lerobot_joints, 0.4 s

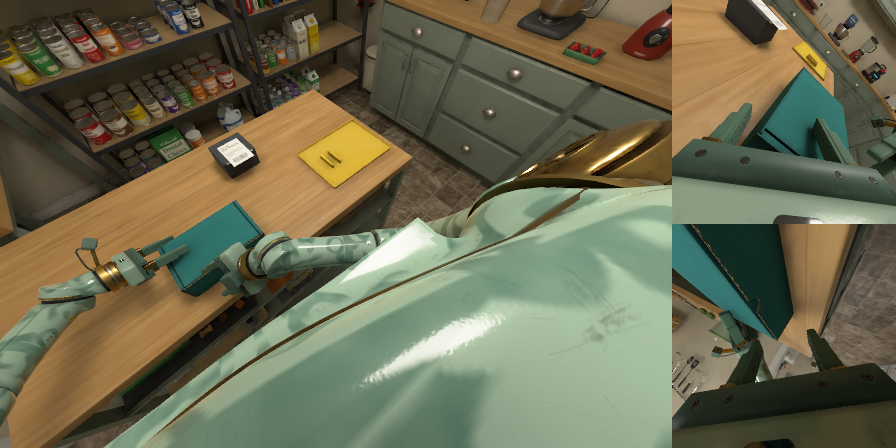R joints 18 14 -59 103 32 -51 -36, 367 105 89, 41 71 -57, -77 -7 -64, 62. L joints 49 32 -73 45 -45 66 -106, 535 164 70, 23 -91 -35, -83 -37 41, 86. Torso joints 454. Base. Camera 85 -39 623, 39 -29 -88, -59 -80 0
{"right_j1.pos": 18.2, "right_j2.pos": 13.8, "right_j3.pos": -59.3, "right_j4.pos": 103.2, "right_j5.pos": 32.3, "right_j6.pos": -50.9, "right_j7.pos": -35.9, "right_grip.pos": 57, "left_j1.pos": 49.1, "left_j2.pos": 32.1, "left_j3.pos": -73.0, "left_j4.pos": 45.4, "left_j5.pos": -44.9, "left_j6.pos": 66.1, "left_j7.pos": -106.0, "left_grip.pos": 78, "t1.pos": 453.5, "forward.pos": 0.0, "left.pos": 0.0, "turn_left.pos": 0.0}

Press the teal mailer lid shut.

{"right_j1.pos": 18.7, "right_j2.pos": 17.3, "right_j3.pos": -57.6, "right_j4.pos": 112.8, "right_j5.pos": 36.4, "right_j6.pos": -59.1, "right_j7.pos": -31.8, "right_grip.pos": 57, "left_j1.pos": 48.2, "left_j2.pos": 32.0, "left_j3.pos": -72.1, "left_j4.pos": 44.9, "left_j5.pos": -46.2, "left_j6.pos": 66.2, "left_j7.pos": -113.3, "left_grip.pos": 78, "t1.pos": 453.3, "forward.pos": 0.0, "left.pos": 0.0, "turn_left.pos": 0.0}
